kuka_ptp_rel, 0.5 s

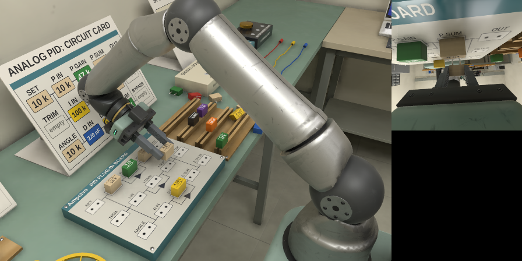R joints 6 49 1 84 -5 107 -3, 447 -55 48, -86 -1 -51, 0 -100 1, 36. Torso joints 455. Camera 51 510 587, 39 -72 -58, -88 -48 0

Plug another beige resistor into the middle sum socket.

PTP_REL {A1 0.18, A2 0.90, A3 0.04, A4 -0.15, A5 0.34, A6 -0.30, A7 -0.09}
GRIP(25.7)
